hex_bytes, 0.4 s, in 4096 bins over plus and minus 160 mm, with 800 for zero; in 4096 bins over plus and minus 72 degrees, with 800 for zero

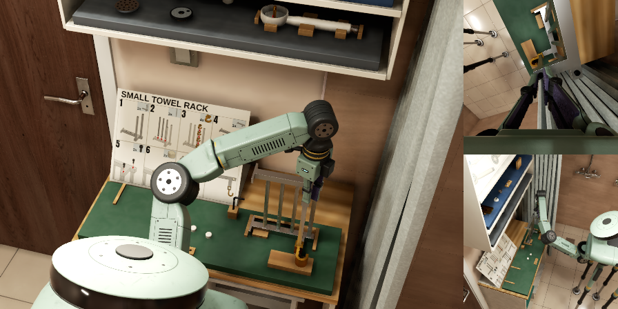R 208 1094 996, 0 100 0, 59 0 81, 9. Base. Camera 1375, 1 69 72, 100 -1 0

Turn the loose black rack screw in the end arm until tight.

81B7BB8017F4805DA5FFF800800800
